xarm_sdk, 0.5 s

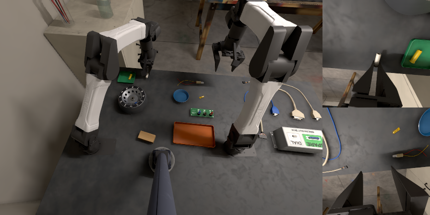R 400 -293 119, -2 -1 -100, 2 100 -1, 75. L 457 81 29, 10 -3 -99, 21 98 -1, 12. Camera -94 1 628, 49 1 -87, 1 -100 0
right.set_servo_cartesian([399.8, -293.3, 119.2, -179.3, -1.4, 179.1])
right.set_gripper_position(850)
left.set_servo_cartesian([456.9, 81.0, 29.2, -179.7, 6.2, 167.8])
left.set_gripper_position(134)

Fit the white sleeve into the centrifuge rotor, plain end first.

left.set_servo_cartesian([397.5, 102.4, 93.4, -176.1, 24.6, 161.9])
left.set_gripper_position(79)
